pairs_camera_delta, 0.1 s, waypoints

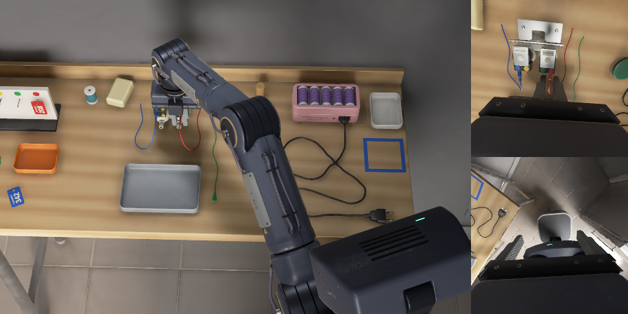R 476 137 1425, 2 55 84, 68 61 -41, 110. L -130 -88 1846, 1 54 84, 100 2 -3, 14. Camera 1567, -2 -54 -84

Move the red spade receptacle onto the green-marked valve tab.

R: position x=+0 y=+0 z=+0 rotation rx=+0.1 ry=+0.0 rz=+0.0 | L: position x=+0 y=-1 z=+1 rotation rx=-0.1 ry=+0.0 rz=+0.0 grip=-14
